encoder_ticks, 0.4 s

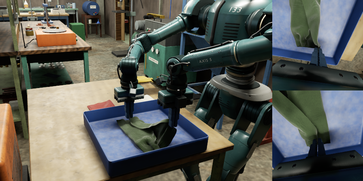R joints 63 17 -78 75 65 -87 -30, 501 -59 50, -1 0 -100, 100 -6 -1, 5. L joints 91 36 -113 106 84 -69 -25, 427 143 95, 1 0 -100, -100 9 -1, 2. Torso joints 440. Base. Camera 891 757 518, -43 -83 -37, -89 45 2
2768,2236,1159,2902,2783,1057,1704,5,3087,2461,768,3250,3006,1265,1767,2,440,0,0,2048

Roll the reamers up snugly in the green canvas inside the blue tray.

2764,2237,1158,2902,2780,1060,1704,4,3087,2461,768,3250,3006,1265,1766,5,440,0,0,2048
